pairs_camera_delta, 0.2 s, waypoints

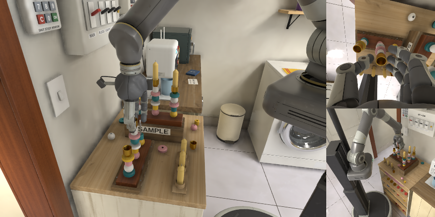R -99 42 686, -3 86 51, 4 -51 86, 36, tips 0 -31 176, 30 28 178, 0 29 178, -30 28 178. Base. Camera 564, 2 -87 -48

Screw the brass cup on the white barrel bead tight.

position x=+1 y=+1 z=+1 rotation rx=-0.1 ry=-22.7 rz=-12.9 grip=+1 thumb thumb_x=+0 thumb_y=+0 thumb_z=+0 index index_x=+0 index_y=+0 index_z=+0 middle middle_x=+0 middle_y=+0 middle_z=+0 ring ring_x=+0 ring_y=+0 ring_z=+0
